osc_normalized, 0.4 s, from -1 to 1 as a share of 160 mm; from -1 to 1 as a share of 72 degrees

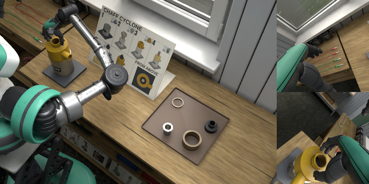R 448 45 225, 1 0 -100, 2 100 0, 54, tips 15 12 124, 24 81 125, 6 81 125, -10 40 64, -22 38 57. L 452 258 331, 0 0 -100, -100 0 0, 96, tips 15 12 123, 21 -106 124, 4 -106 125, -13 -107 122, -28 -104 102. Base. Camera -296 -750 1262, 52 26 -82, 45 -89 0

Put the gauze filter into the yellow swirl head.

[-0.056, -0.367, 0.257, 0.000, 0.000, 0.000, -0.12, 0.000, 0.000, 0.000, 0.000, 0.000, 0.000, 0.000, 0.000, 0.000, 0.000, 0.000, 0.006, -0.002, 0.000, 0.009, 0.000, 0.000, 0.000, 0.000, 0.000, 0.000, -1.00, 0.000, 0.000, 0.000, 0.000, 0.000, 0.000, 0.000, 0.000, 0.000, 0.000, 0.000, 0.000, 0.000, 0.000, 0.000, 0.000, 0.000, 0.000]
